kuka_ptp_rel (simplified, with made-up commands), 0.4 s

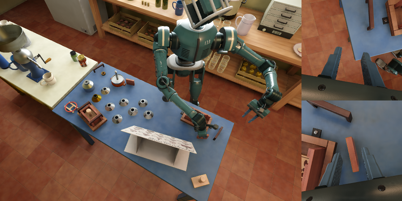R joints 73 1 -78 45 -93 69 -47, 585 59 85, 3 39 -92, 100 -6 0, 36. L joints 53 59 -43 92 -96 84 -31, 518 319 175, 22 -32 -92, -82 -57 0, 36. Torso joints 416. Base. Camera 1003 -294 1152, -53 0 -85, 0 100 0

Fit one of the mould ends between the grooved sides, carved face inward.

R: PTP_REL {A1 -2.08, A2 -1.59, A3 -0.51, A4 -3.69, A5 -0.25, A6 -2.23, A7 -2.61}
